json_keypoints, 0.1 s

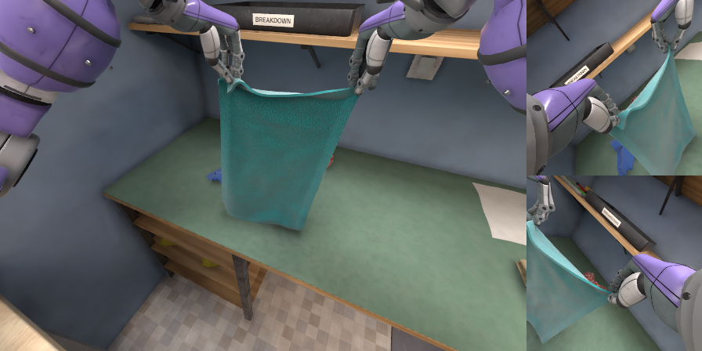R 545 -86 463, 20 5 -98, 95 22 21, 1, tips 15 40 124, 21 56 126, 4 56 125, -13 50 122. L 548 154 463, 18 -11 -98, -85 49 -21, 0, tips 16 -45 121, 21 -58 126, 5 -58 125, -12 -51 121. Base. Head 10 42. Camera 133 15 594, 73 13 -67, 17 -98 0
{"right": {"points": [520.7, -91.9, 580.2, 535.0, -88.6, 460.7, 554.9, -83.9, 465.0], "thumb": [15.0, 40.3, 124.0], "index": [21.2, 56.2, 125.8], "middle": [4.5, 56.0, 125.2], "ring": [-12.8, 49.8, 122.0]}, "left": {"points": [526.2, 166.9, 579.8, 539.5, 158.9, 460.4, 556.5, 149.2, 464.6], "thumb": [16.0, -44.7, 121.2], "index": [20.6, -58.4, 126.0], "middle": [5.2, -58.0, 125.4], "ring": [-12.1, -51.2, 121.4]}, "base": [0.0, 0.0, 0.000], "head": [0.175, 0.732]}

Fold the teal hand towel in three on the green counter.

{"right": {"points": [520.7, -92.1, 580.3, 535.4, -88.7, 460.8, 554.4, -84.2, 464.9], "thumb": [15.7, 44.2, 123.2], "index": [20.3, 52.0, 123.9], "middle": [4.7, 53.6, 123.8], "ring": [-12.8, 50.2, 122.0]}, "left": {"points": [526.1, 166.8, 579.9, 539.5, 158.8, 460.5, 556.4, 149.1, 464.8], "thumb": [20.5, -74.9, 103.2], "index": [19.5, -31.5, 112.9], "middle": [5.1, -45.0, 119.0], "ring": [-12.1, -51.0, 121.3]}, "base": [0.0, -0.1, 0.000]}
